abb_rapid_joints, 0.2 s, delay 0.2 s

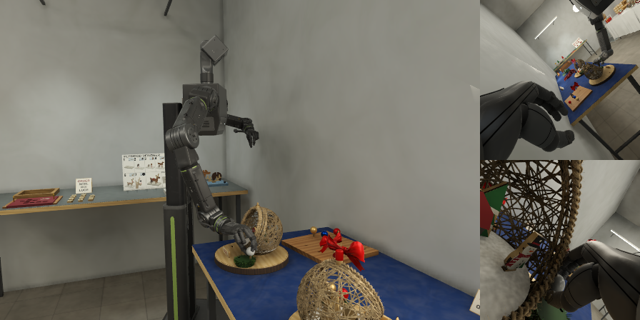R joints -13 63 -57 74 121 63 -19, 290 -566 69, 47 -36 -81, 65 -49 59, 23, tips 13 21 104, 20 56 105, 5 56 105, -9 35 47, -18 35 43. L joints 94 125 -115 126 -39 62 87, 242 332 366, 14 -40 -91, -31 85 -42, 22, tips 12 -22 104, 20 -56 106, 5 -57 105, -8 -34 56, -18 -33 50. Torso joints 913. Base. Camera 372 -1632 473, -10 99 -10, 99 10 -2
T_ROB_R: MoveAbsJ [-12.7,63.3,-57.3,74.3,121.5,63.2,-19.1], vmax, fine, tool0;
T_ROB_R: g_MoveTo 22.9;
T_ROB_R: Set_thumb [12.9,21.0,104.4];
T_ROB_R: Set_index [19.5,56.5,105.0];
T_ROB_R: Set_middle [5.1,56.5,105.0];
T_ROB_R: Set_ring [-8.6,35.4,46.9];
T_ROB_R: Set_little [-18.4,35.2,42.7];
T_ROB_L: MoveAbsJ [94.3,124.8,-114.6,125.8,-38.9,62.3,86.9], vmax, fine, tool0;
T_ROB_L: g_MoveTo 22.0;
T_ROB_L: Set_thumb [12.2,-22.0,104.3];
T_ROB_L: Set_index [19.6,-56.3,105.7];
T_ROB_L: Set_middle [4.8,-56.8,105.2];
T_ROB_L: Set_ring [-8.1,-33.8,55.6];
T_ROB_L: Set_little [-17.9,-32.7,50.0];
Set_torso [913.4];
Set_base [0.0,0.0,0.0];

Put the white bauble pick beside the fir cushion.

T_ROB_R: MoveAbsJ [-12.6,63.3,-57.3,74.2,121.5,63.2,-19.1], vmax, fine, tool0;
T_ROB_R: g_MoveTo 21.6;
T_ROB_R: Set_thumb [12.9,19.9,104.4];
T_ROB_R: Set_index [19.7,57.5,105.0];
T_ROB_R: Set_middle [5.1,57.5,105.0];
T_ROB_R: Set_ring [-8.5,34.6,46.9];
T_ROB_R: Set_little [-18.1,35.2,42.7];
T_ROB_L: g_MoveTo 22.2;
T_ROB_L: Set_thumb [12.3,-21.8,104.4];
T_ROB_L: Set_index [19.6,-57.0,105.7];
T_ROB_L: Set_ring [-8.1,-33.8,55.0];
T_ROB_L: Set_little [-17.7,-32.8,50.0];
Set_base [-0.2,0.0,0.0];
